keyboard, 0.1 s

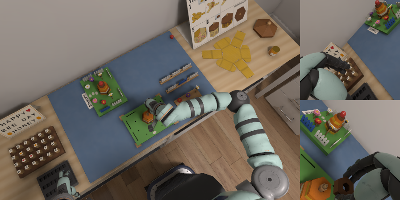R 4 941 273, 0 100 -1, -54 1 84, 27, tips 13 20 104, 20 60 106, 5 59 106. L -293 847 -46, 0 100 0, 53 0 -85, 81, tips 13 10 103, 18 -89 104, 3 -89 105. Base. Camera 1098, 0 95 32, 100 0 0

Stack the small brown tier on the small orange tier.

R> a4 f8 s2 x15
